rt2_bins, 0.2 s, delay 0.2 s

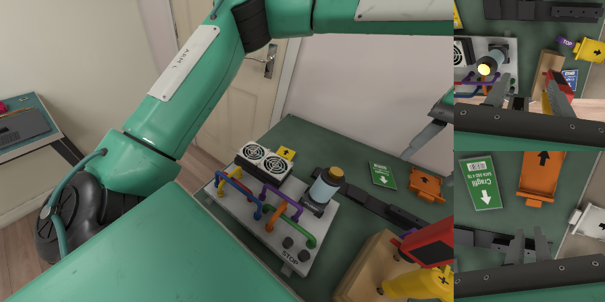R 685 -211 113, 0 0 -100, 39 -92 0, 16. L 467 -74 264, -1 0 -100, -14 -99 0, 58. Base. Camera 115 54 472, 51 48 -71, 68 -73 0

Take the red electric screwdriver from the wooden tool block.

0 128 128 128 128 128 128 219 114 109 122 128 130 127 121 128 128 128
